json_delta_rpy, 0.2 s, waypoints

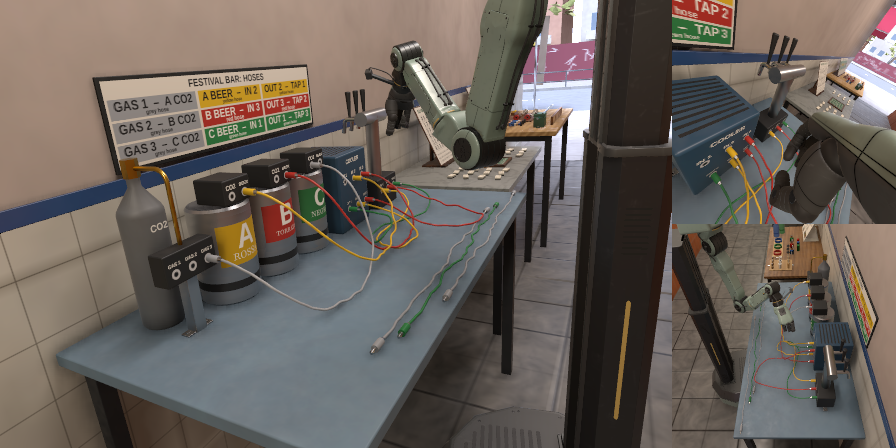R 436 -367 1108, 21 6 -98, 11 -99 -4, 8, tips 22 37 129, 24 76 131, 8 52 90, -14 49 80. Base. Camera 130 1064 1309, 32 -90 -31, -95 -31 -9

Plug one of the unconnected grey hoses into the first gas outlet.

{"arm": {"position": {"x": -0.2, "y": 64.0, "z": -12.2}, "rotation": {"roll": 0.0, "pitch": 1.6, "yaw": 3.5}, "thumb": {"thumb_x": 0.1, "thumb_y": 0.0, "thumb_z": 0.1}, "index": {"index_x": 0.0, "index_y": -0.2, "index_z": -0.1}, "middle": {"middle_x": 0.0, "middle_y": 0.0, "middle_z": -0.6}, "ring": {"ring_x": 0.0, "ring_y": 0.0, "ring_z": 0.1}}, "base": {"forward": -0.2, "left": 0.0, "turn_left": 0.0}}
